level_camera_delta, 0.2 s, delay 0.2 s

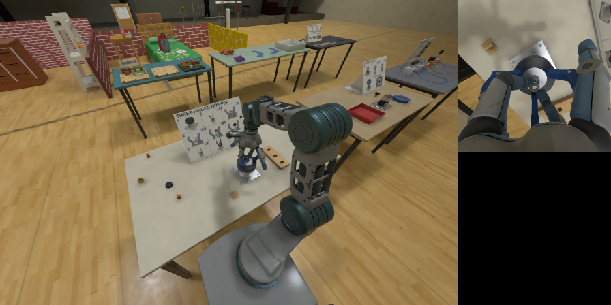R 94 579 524, 0 100 0, 71 0 70, 17, tips 0 -18 157, 107 0 151, 0 18 156, -107 0 151. Base. Head -24 47. Camera 721, 0 73 69, 100 0 0

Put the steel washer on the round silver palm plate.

R501507500500499500485t500502499i501500499m500497499r499500499 B500500500
